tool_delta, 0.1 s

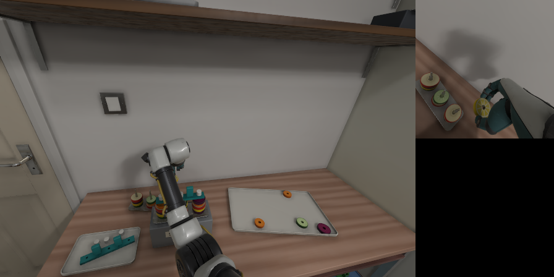R -135 477 565, 0 100 -1, -29 0 96, 38, tips 15 20 124, 24 72 125, 7 73 125, -10 42 56, -22 41 51. Base. Camera 622, 2 44 90, 100 -4 0

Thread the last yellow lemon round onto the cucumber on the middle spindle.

R554504505500500521485t501510498i500494499m500494498r500500500l500500500 B500500500
